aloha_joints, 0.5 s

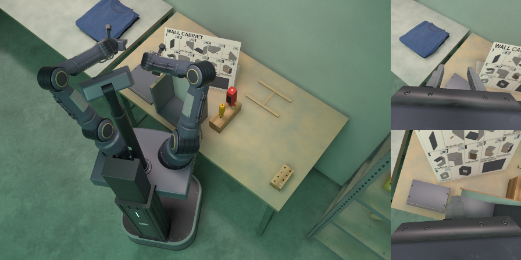R joints -18 31 30 107 -64 62 -88, 452 -16 305, 47 -10 -87, -21 -98 1, 0. L joints -13 7 -4 114 112 -22 58, 536 220 377, 76 2 -65, 3 -100 0, 50. Torso joints 571. Base. Camera -649 -440 1924, 44 12 -89, 18 -98 -4
[-0.219, 0.121, -0.064, 1.996, 1.952, -0.388, 1.014, 0.45, -0.321, 0.540, 0.517, 1.870, -1.119, 1.085, -1.543, 0.00, 0.571, 0.000, 0.000, 0.000]

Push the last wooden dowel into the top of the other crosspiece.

[-0.219, 0.120, -0.064, 1.997, 1.951, -0.389, 1.015, 0.45, -0.178, 0.634, 0.600, 1.623, -0.766, 1.251, -1.900, 0.00, 0.571, 0.000, 0.000, 0.000]
